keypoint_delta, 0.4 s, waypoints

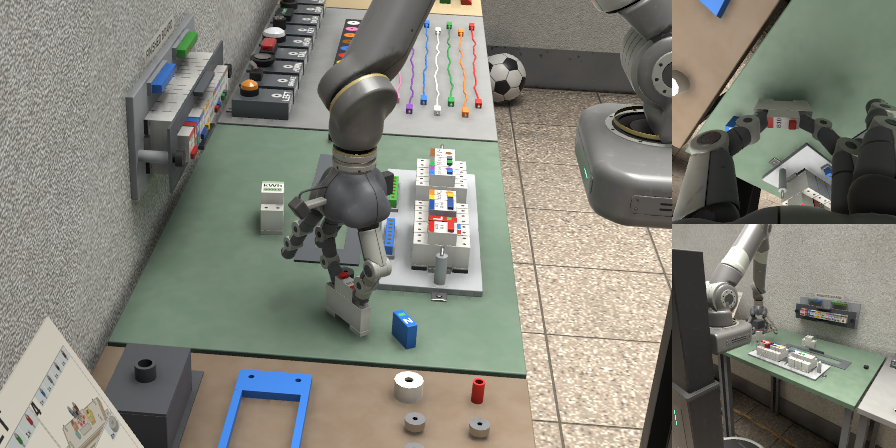R 45 763 1324, 0 100 0, -57 0 82, 37, tips 0 -32 175, 30 111 168, 0 28 177, -30 112 167. Camera 837, 2 45 89, 100 -4 0

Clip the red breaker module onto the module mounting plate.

R501475500490500512508500488t500532487i500495504m500454477r500494504
